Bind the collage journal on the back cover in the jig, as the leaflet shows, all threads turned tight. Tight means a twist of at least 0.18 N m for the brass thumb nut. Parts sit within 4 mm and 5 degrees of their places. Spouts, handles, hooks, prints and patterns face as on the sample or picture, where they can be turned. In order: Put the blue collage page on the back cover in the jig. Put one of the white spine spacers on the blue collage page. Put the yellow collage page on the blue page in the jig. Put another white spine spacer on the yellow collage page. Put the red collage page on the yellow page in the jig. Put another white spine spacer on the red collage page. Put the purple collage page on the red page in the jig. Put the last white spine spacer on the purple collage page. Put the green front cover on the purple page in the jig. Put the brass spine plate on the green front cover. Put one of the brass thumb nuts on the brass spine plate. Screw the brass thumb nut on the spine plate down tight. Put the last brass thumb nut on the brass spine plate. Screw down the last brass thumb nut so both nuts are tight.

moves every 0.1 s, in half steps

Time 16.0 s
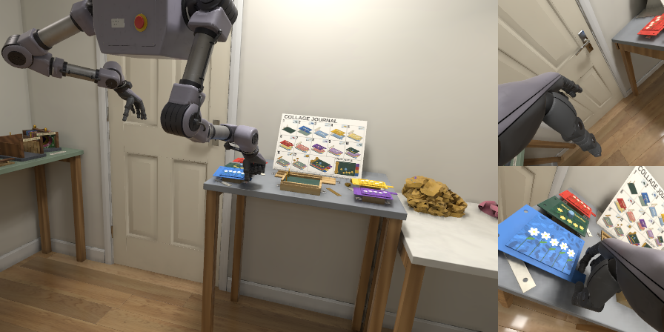C513 R506592570500600501537499593008t515528609i522559609m505544567r488541560l473538554e453525483 L370544628500600500458500409096t515512623i526395624m505394625r484394622l460398603e293484558

Rt500503499i500499500m500500507r500499507l500499505
Rt501506498i500497498m500500506r500499505l500499504
R500498500t501507498i500496498m500500502r500500501l500500501
R500492500m500500497l500501498
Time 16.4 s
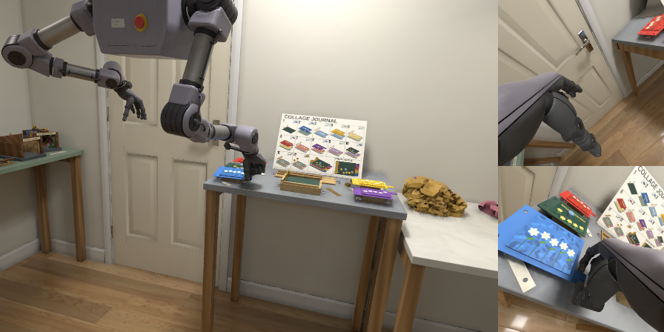C513 R506592570500600501537499593008t515529609i522559609m505543572r489540564l473538558e453525483 L370544628500600500458500409096t515512623i526395624m505394625r484394622l460398603e293484558

R500484500r500500497
R500472500m500500497r500501497l500500498
R500462500m500500498l500501498
R500460500
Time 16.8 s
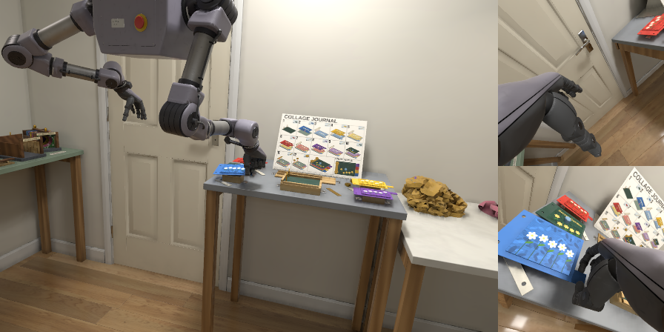C513 R506586570500600501537499593007t515529609i522559609m505543568r488541560l473539555e452525482 L370544628500600500458500409096t515512623i526395624m505394625r484394622l460398603e293484558

R500466500
R500480500
hold
hold
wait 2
